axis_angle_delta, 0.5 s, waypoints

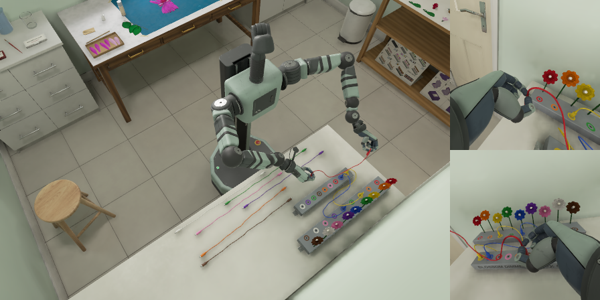R 526 10 160, 25 83 -50, 96 -28 1, 0, tips 15 30 91, 16 45 92, 6 37 57, -9 35 50. L 600 329 154, 65 -57 -50, -64 -76 3, 0, tips 14 -30 91, 16 -45 92, 6 -37 56, -8 -35 50. Base. Camera 859 -705 1570, -43 27 -86, 57 82 -3

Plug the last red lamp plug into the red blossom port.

right position: 3.4 4.5 -3.4; rotation: -0.01 0.03 1.00 10.4; gripper: 0.0; thumb: 0.1 0.4 -0.2; index: 0.1 -0.3 -0.2; middle: 0.0 0.0 0.1; ring: 0.0 0.0 0.1
left position: 10.5 -1.2 -3.5; rotation: 0.79 -0.57 -0.20 1.5; thumb: 0.1 -0.6 -0.3; index: 0.1 0.5 -0.3; middle: 0.0 0.0 -0.2; ring: 0.0 0.0 -0.2
base: 0.0 0.0 0.0
